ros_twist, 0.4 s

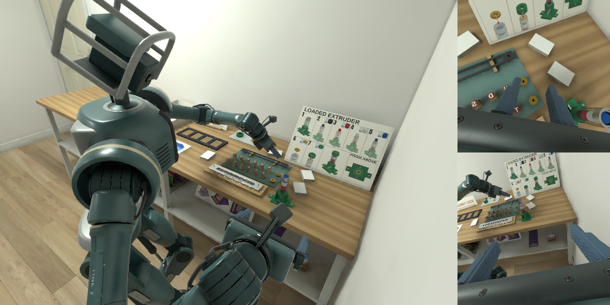R 370 -353 1130, 54 73 -41, 78 -62 -7, 110. L 570 210 955, 65 10 -76, 15 -99 0, 40. Base. Camera 219 -679 1510, 14 84 -52, 99 -13 4

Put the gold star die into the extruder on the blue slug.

right_twist: {linear: {x: 0.000, y: 0.000, z: 0.000}, angular: {x: 0.00, y: 0.00, z: 0.00}}
right_gripper: {position: 0.110}
left_twist: {linear: {x: -0.002, y: 0.217, z: -0.059}, angular: {x: -0.01, y: 0.04, z: 0.18}}
left_gripper: {position: 0.040}
cmd_vel: {linear: {x: 0.000, y: 0.000}, angular: {z: 0.000}}
